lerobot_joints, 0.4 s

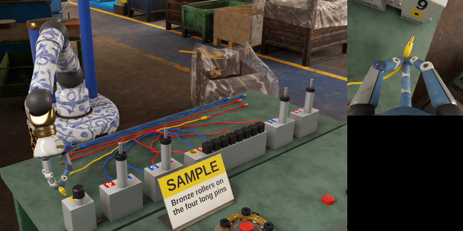R joints 31 41 -3 79 15 44 62, 599 -305 75, 32 -4 -95, -24 -97 -4, 0, tips 0 -12 147, 6 4 148, -3 5 143. Torso joints 505. Base. Camera 1654 -672 764, -73 56 -40, 61 79 -1
{"j1.pos": 31.0, "j2.pos": 41.1, "j3.pos": -2.8, "j4.pos": 79.2, "j5.pos": 14.6, "j6.pos": 43.8, "j7.pos": 62.2, "grip.pos": 0, "thumb_x.pos": 0.0, "thumb_y.pos": -11.5, "thumb_z.pos": 147.1, "index_x.pos": 6.0, "index_y.pos": 4.3, "index_z.pos": 147.7, "middle_x.pos": -2.8, "middle_y.pos": 4.6, "middle_z.pos": 143.2, "t1.pos": 504.9, "forward.pos": 0.0, "left.pos": 0.0, "turn_left.pos": 0.0}

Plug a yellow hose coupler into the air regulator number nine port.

{"j1.pos": 31.0, "j2.pos": 46.9, "j3.pos": -1.8, "j4.pos": 72.5, "j5.pos": 14.9, "j6.pos": 44.3, "j7.pos": 60.6, "grip.pos": 18, "thumb_x.pos": 0.0, "thumb_y.pos": 13.5, "thumb_z.pos": 132.1, "index_x.pos": -23.0, "index_y.pos": -13.2, "index_z.pos": 121.7, "middle_x.pos": 17.2, "middle_y.pos": -9.9, "middle_z.pos": 125.7, "t1.pos": 505.0, "forward.pos": 0.0, "left.pos": 0.0, "turn_left.pos": 0.0}
